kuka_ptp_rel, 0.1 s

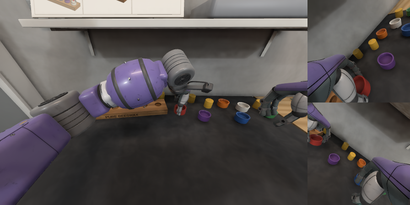R joints 89 95 -28 128 -95 76 -143, 446 -346 127, 0 0 -100, 100 0 0, 25, tips 15 27 124, 21 67 125, 4 67 126, -12 67 122. L joints 119 8 -70 91 52 -86 51, 571 -116 60, -1 0 -100, -90 43 1, 43, tips 15 -16 124, 24 -73 125, 7 -75 125, -10 -42 56. Torso joints 237. Base. Head 0 35. Camera 223 0 335, 82 0 -57, 0 -100 0

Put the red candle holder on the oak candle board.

L: PTP_REL {A1 0.42, A2 -0.13, A3 0.34, A4 -0.22, A5 0.36, A6 -0.34, A7 -0.20}
L: GRIP(27.9)
